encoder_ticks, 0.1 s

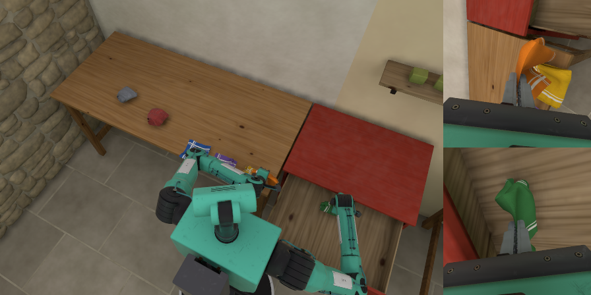R joints 19 40 -29 94 37 -77 114, 593 -361 733, 29 0 -96, -96 -1 -29, 3. L joints 54 18 -76 132 14 -116 -7, 467 14 989, 71 0 -70, -70 -1 -71, 4. Torso joints 665. Base. Camera -218 -171 2385, 44 27 -85, 47 -88 -4
2262,2504,1721,3116,2467,1173,3348,3,2658,2248,1183,3550,2203,728,1970,4,665,0,0,2048

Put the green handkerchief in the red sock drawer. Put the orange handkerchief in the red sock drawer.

2218,2516,1732,3145,2440,1223,3363,0,2658,2248,1183,3550,2203,727,1970,5,665,0,0,2048
